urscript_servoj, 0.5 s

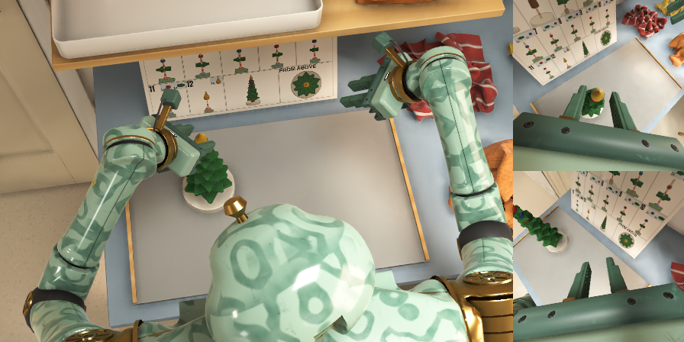R joints 32 23 -7 105 93 -115 7, 523 -201 256, 37 53 -76, 82 -57 0, 27. L joints 31 23 -28 122 77 -108 34, 470 90 262, 43 -48 -76, -74 -67 0, 40. Torso joints 387. Base. Camera -66 71 1333, 39 -6 -92, -15 -99 0
servoj([0.5505, 0.4031, -0.1241, 1.8321, 1.6195, -2.0039, 0.1299]) # right
rq_move(193) # right
servoj([0.5471, 0.3989, -0.4817, 2.1207, 1.3420, -1.8835, 0.5885]) # left
rq_move(163) # left
set_torso([0.387])
set_base([0.000, 0.000, 0.0000])

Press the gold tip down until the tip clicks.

servoj([0.5514, 0.4030, -0.1242, 1.8311, 1.6197, -2.0041, 0.1297]) # right
servoj([0.3510, 0.5799, -0.3313, 2.3193, 1.4329, -1.8399, 0.5537]) # left
set_base([0.000, 0.000, -0.0001])
